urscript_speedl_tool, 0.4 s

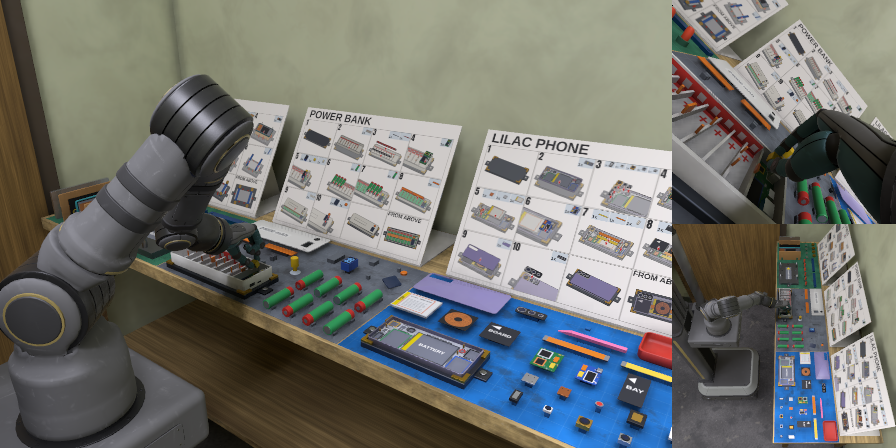R -167 447 944, 24 92 32, 55 -40 73, 0, tips 13 31 105, 13 49 106, 5 37 58. Base. Camera 494, -1 37 93, 100 2 0

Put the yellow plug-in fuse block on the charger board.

speedl(in_tool([0.001, -0.007, 0.023, 0.00, 0.00, 0.00]), a=5)
rq_move(255)
set_thumb([0.000, 0.000, 0.000])
set_index([0.000, 0.000, 0.000])
set_middle([0.000, 0.000, 0.000])
set_base([0.000, 0.000, 0.000])
